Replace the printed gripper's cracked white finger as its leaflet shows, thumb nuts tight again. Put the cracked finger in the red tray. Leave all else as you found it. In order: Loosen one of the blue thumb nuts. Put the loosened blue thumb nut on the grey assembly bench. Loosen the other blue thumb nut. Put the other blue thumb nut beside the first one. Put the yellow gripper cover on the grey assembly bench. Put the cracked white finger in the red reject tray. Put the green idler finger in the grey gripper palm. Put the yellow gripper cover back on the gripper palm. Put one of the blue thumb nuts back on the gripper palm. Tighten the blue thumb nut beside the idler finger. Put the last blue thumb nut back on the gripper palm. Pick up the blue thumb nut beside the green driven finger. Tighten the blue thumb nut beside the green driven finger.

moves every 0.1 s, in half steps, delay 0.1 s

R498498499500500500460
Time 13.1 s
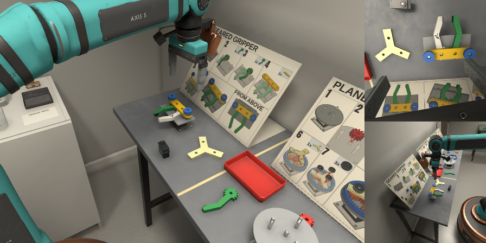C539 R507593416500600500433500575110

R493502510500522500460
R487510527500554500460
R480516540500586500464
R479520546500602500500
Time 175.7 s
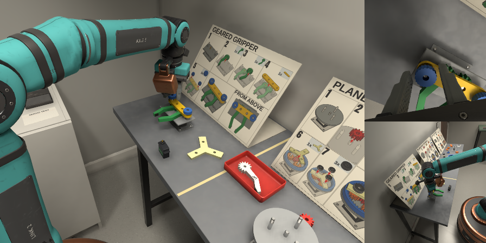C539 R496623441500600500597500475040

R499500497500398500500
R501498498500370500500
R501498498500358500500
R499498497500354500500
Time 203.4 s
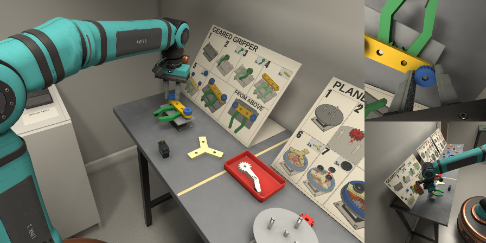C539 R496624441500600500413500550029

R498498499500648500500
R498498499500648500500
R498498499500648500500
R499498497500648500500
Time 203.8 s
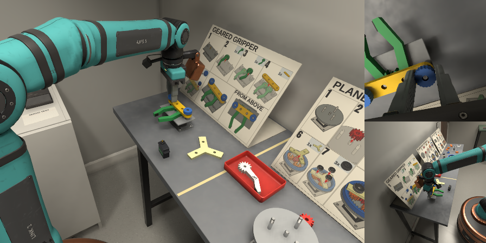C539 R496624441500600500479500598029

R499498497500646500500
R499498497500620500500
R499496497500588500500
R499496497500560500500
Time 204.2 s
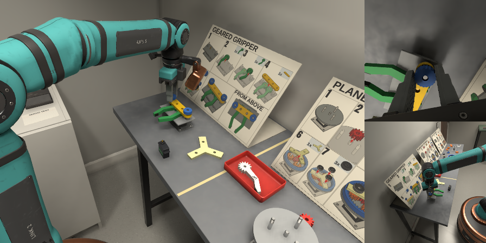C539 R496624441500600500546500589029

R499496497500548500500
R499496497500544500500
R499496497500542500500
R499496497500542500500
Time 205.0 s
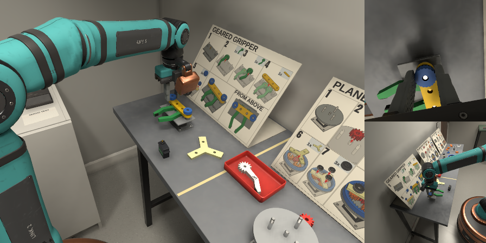C539 R496624442500600500586500551029

hold
hold
R499496497500502500531
hold
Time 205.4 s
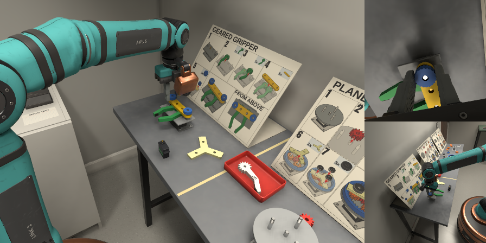C539 R496624442500600500587500550029

hold
hold
hold
R499476497
R498446496
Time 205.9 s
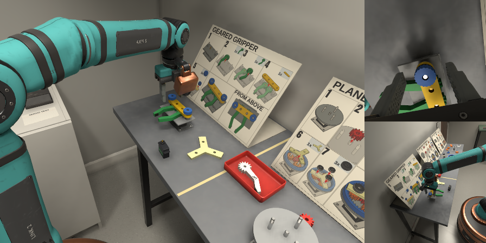C539 R496624441500600500587500549060

R483412489
R467392478
R444390462
R425400450
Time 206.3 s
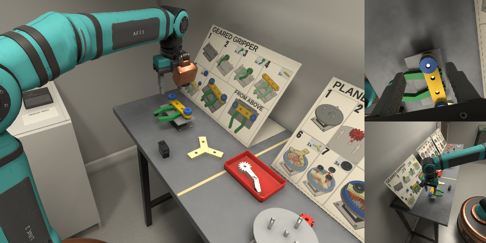C539 R493611440500600500587500549060

R422420447
R429438452
R450460466
hold
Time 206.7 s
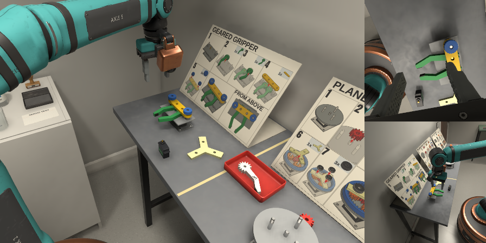C539 R481598432500600500587500549060

hold
hold
hold
hold
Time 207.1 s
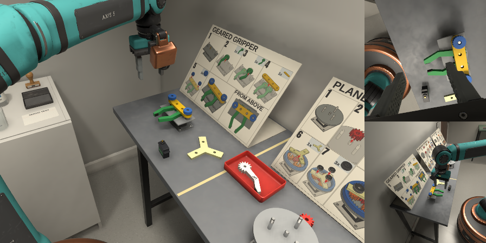C539 R479597431500600500587500549060

hold
hold
hold
hold
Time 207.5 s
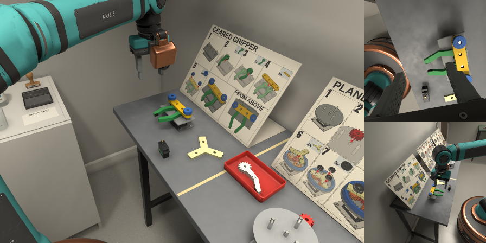C539 R479597431500600500587500549060

hold
hold
hold
hold
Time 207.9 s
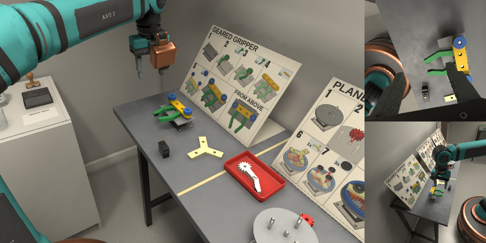C539 R479597431500600500587500549060

done
